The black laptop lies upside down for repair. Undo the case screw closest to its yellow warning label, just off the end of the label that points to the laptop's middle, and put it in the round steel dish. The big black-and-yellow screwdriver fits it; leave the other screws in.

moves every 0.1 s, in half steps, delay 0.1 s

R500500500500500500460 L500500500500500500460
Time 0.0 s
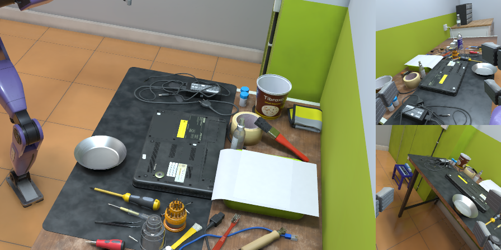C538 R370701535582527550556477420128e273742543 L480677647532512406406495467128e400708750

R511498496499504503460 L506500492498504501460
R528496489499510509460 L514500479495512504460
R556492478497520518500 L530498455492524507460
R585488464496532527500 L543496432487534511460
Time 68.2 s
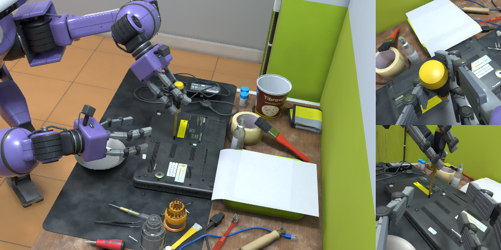C538 R478721522581517555556500417080e356744518 L508709545569565467458499409023e475695645

L502508506502434499500e480484406
L502508506500444500500
L502508506500456500500
L501508504502466499500e482490451
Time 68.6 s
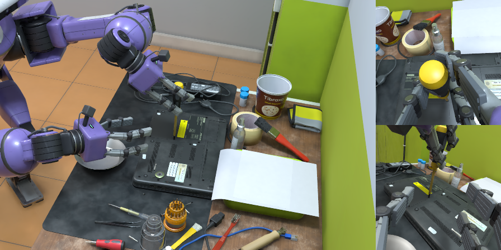C538 R478721522582517555556500417080e356745518 L508709547576565505508499400023e471692624

L501508502502476499500e484484469
L501506502502486499500e488484483
L503500501500494500500
L503494501
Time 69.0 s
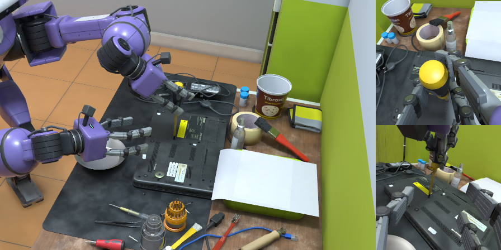C538 R478721522582517555556500417080e356744518 L508709547574565519526499404023e468688617

L502494499500508500500
L499496498500518500500
L501498497500532500500
L501500496500550500500e521504573
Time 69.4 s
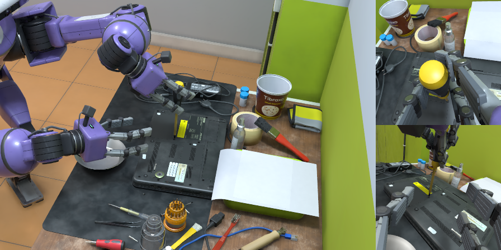C538 R478721522581517555556500417080e357745518 L509708547575565513517499401023e470688622

L500502494500568500500
L499500492499584503500e529536617
L498500492499598503500e524552629
L496500493501604502500e511542631
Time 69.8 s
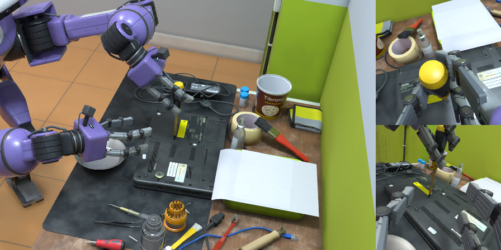C538 R478721522582517555556500417080e356744518 L508709545573565478471500404023e474692639

L494498494498600501500e498524610
L492496494498590501500
L492496496498584501500
L495498497499582503500
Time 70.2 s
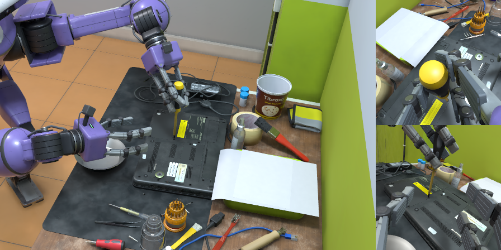C538 R478721522582517555556500417080e356745518 L507709544533566432410500456023e475699664

L496498499498580501500
L493498498498584501500
L493500498500588500500
L494500500498578501500e509494398
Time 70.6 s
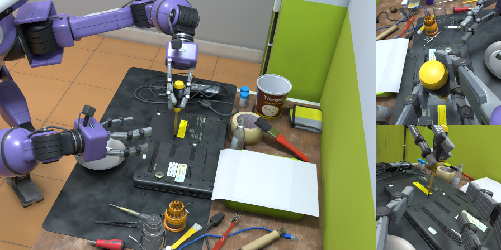C538 R478721522582517555556500417080e356745518 L505708544485565426402499519023e477701654

L492500501498564501500
L492496501500546500500
L496500499502528499500
L497502499502514499500
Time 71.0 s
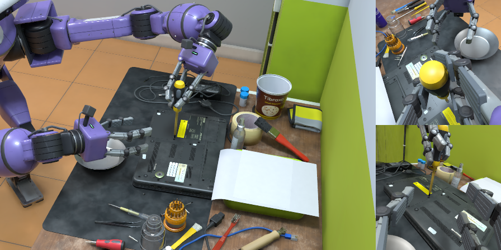C538 R478721522582517555556500417080e356745518 L504708544456564437418500557023e476700639

L498506501
L500508500
L500508500
L500508500
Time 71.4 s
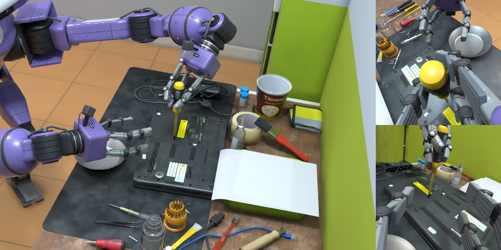C538 R478721522582517555556500417080e356745518 L504709544453565440421499562023e476700635

hold
hold
L501508497503496501500
L501508496503490501500
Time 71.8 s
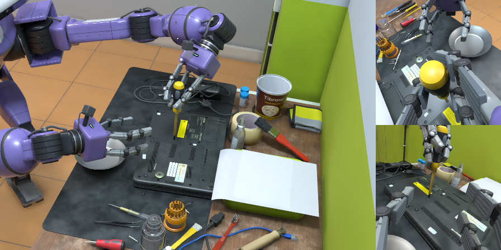C538 R478721522582517555556500417080e356745518 L504709544453565440421500562023e476700636

L503508497502480499500
L505508496500470500500
L506508498501460502500
L506508498501450502500
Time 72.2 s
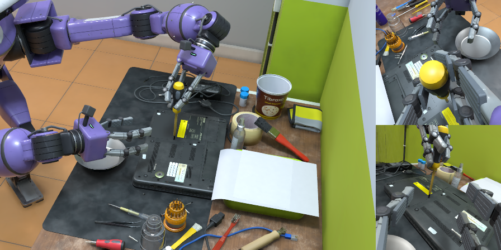C538 R478721522581517555556500417080e356745518 L504709544462565434413500550023e477700644

L508508498502440499500
L508508498503430501500
L510510499503424501500
L509510501503422501500
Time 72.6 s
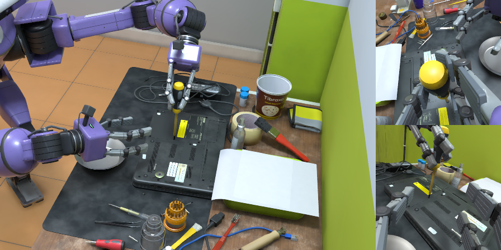C538 R478721522581517556556500417080e357745518 L505709543495565424400500506023e476700661

L509510503503422501500
L509510503501422502500
L509510503501420502500e504486455
L508510504501420502500e505480429
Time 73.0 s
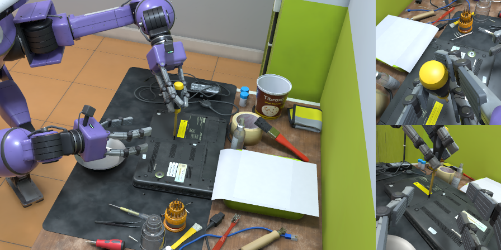C538 R478721522581517555556500417080e357745518 L507709544543565437418499443023e475698659

L508508506501418502500e503482411
L506508506501418502500e498482396
L504508507500422500500e491480394
L502508508500426500500
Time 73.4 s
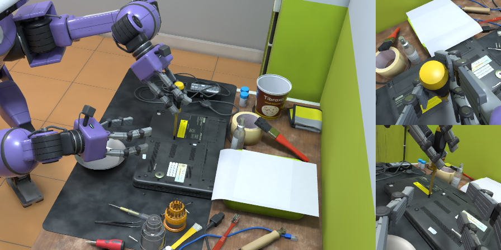C538 R478721522581517555556500417080e357745517 L508709545569565468459499409023e475695644

L502508508500434500500
L501508504502444499500
L501508504502454499500
L501508504500464500500e482486456
